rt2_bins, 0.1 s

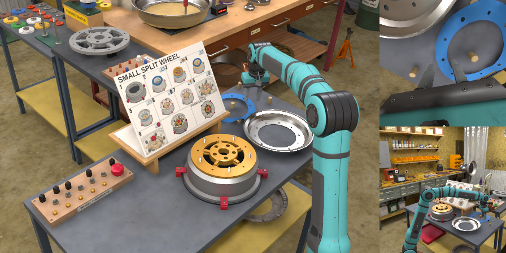R 802 -202 26, 8 -1 -100, 29 96 1, 41. Base. Camera -378 736 986, 70 -38 -60, -47 -89 2

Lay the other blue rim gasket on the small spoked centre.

0 128 128 128 128 128 128 160 128 128 128
